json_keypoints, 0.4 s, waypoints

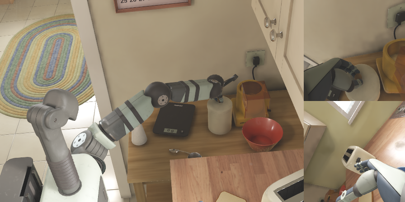R 467 -90 358, 36 93 12, 86 -28 -42, 81, tips 13 -10 103, 18 89 104, 3 90 105, -11 90 102. L 566 593 168, 40 7 -91, 50 -85 16, 13, tips 12 -27 104, 20 -53 105, 5 -52 105, -8 -36 47. Camera 381 -739 1337, -6 76 -65, 99 -1 -10
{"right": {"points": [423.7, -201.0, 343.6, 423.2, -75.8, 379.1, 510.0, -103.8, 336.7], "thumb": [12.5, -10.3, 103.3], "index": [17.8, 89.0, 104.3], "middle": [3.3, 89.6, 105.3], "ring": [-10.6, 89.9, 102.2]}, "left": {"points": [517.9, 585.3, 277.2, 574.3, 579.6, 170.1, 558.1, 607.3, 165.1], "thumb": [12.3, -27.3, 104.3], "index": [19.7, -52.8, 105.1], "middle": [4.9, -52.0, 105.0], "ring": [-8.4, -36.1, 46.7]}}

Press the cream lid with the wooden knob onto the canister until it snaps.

{"right": {"points": [423.3, -201.8, 343.7, 422.7, -76.6, 379.2, 509.6, -104.6, 336.9]}, "left": {"points": [517.2, 585.3, 265.9, 570.4, 585.0, 157.9, 560.4, 602.1, 154.8], "thumb": [13.5, -40.5, 99.9], "index": [18.7, -46.6, 103.1], "middle": [4.7, -45.3, 102.1], "ring": [-8.4, -36.2, 46.6]}}
